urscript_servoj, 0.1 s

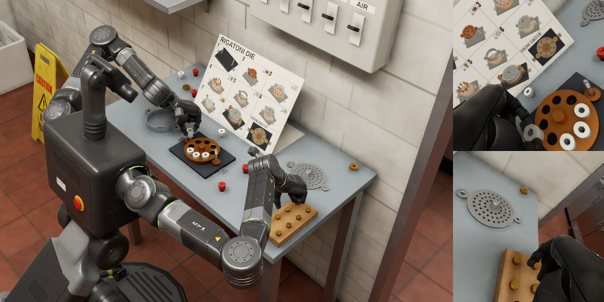R joints 136 88 -121 126 62 -74 61, 441 -398 70, 0 0 -100, 95 -32 0, 37, tips 15 11 124, 15 82 126, 6 44 74, -10 40 66, -22 39 60. L joints 119 30 -97 129 68 -83 94, 418 39 101, 0 0 -100, -99 15 0, 11, tips 16 -27 124, 16 -61 125, 7 -45 62, -10 -43 56, -22 -42 51. Torso joints 184. Base. Camera -430 -1054 1245, 51 54 -67, 73 -68 0
servoj([2.3735, 1.5273, -2.1187, 2.2046, 1.0888, -1.2868, 1.0647]) # right
rq_move(157) # right
set_thumb([0.015, 0.011, 0.124]) # right
set_index([0.015, 0.082, 0.126]) # right
set_middle([0.006, 0.044, 0.074]) # right
set_ring([-0.010, 0.040, 0.066]) # right
set_little([-0.022, 0.039, 0.060]) # right
servoj([2.0746, 0.5282, -1.6855, 2.2547, 1.1854, -1.4472, 1.6330]) # left
rq_move(226) # left
set_thumb([0.016, -0.027, 0.124]) # left
set_index([0.016, -0.061, 0.125]) # left
set_middle([0.007, -0.045, 0.062]) # left
set_ring([-0.010, -0.043, 0.056]) # left
set_little([-0.022, -0.042, 0.051]) # left
set_torso([0.184])
set_base([0.000, 0.000, 0.0000])

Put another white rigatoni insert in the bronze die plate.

rq_move(156) # right
set_index([0.015, 0.083, 0.126]) # right
set_middle([0.006, 0.043, 0.074]) # right
set_ring([-0.010, 0.040, 0.065]) # right
set_little([-0.021, 0.039, 0.060]) # right
servoj([2.0225, 0.5237, -1.7190, 2.2680, 1.1147, -1.4292, 1.6590]) # left
rq_move(255) # left
set_thumb([0.017, -0.034, 0.123]) # left
set_index([0.016, -0.054, 0.123]) # left
set_middle([0.007, -0.045, 0.063]) # left
set_little([-0.021, -0.042, 0.052]) # left
